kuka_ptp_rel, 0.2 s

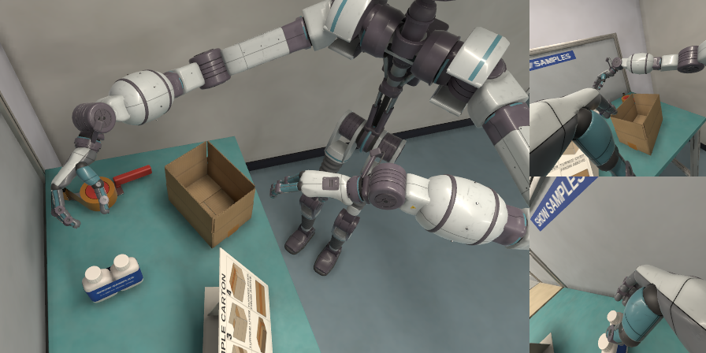R joints 61 41 -31 62 80 -51 35, 925 -383 265, 23 77 -59, 94 -34 -8, 53, tips 21 22 153, 30 95 154, 6 95 155. L joints 84 55 -80 124 82 -39 21, 534 0 298, -8 -38 -92, -60 75 -26, 119, tips 22 14 152, 30 -128 154, 5 -130 154. Torso joints 563. Base. Camera 1120 206 1137, -54 -29 -79, -60 79 11

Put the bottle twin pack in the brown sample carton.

R: PTP_REL {A1 2.32, A2 -3.70, A3 -2.15, A4 -5.75, A5 -4.32, A6 3.81, A7 -2.27}
R: GRIP(52.6)
L: PTP_REL {A1 1.20, A2 1.73, A3 -1.20, A4 4.80, A5 -10.51, A6 -0.69, A7 0.11}
